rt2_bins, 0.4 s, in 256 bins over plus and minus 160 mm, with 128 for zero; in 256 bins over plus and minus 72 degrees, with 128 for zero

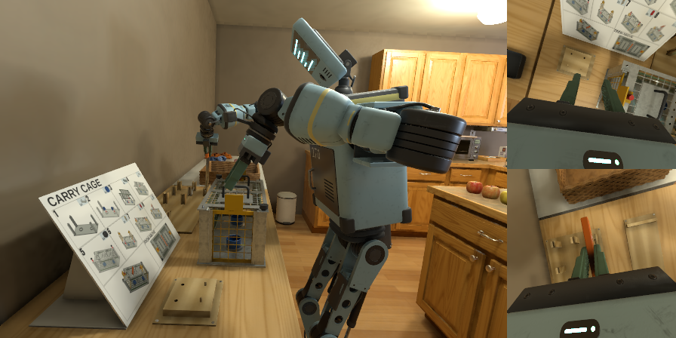R 543 -486 1082, -2 -49 -87, -100 8 -2, 11. L 439 352 1121, 49 0 -87, -1 -100 -1, 40. Base. Camera 455 997 1270, -11 -98 -17, -99 10 5

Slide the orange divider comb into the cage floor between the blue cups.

0 116 177 169 133 129 145 254 128 128 128 128 128 128 161 128 128 128
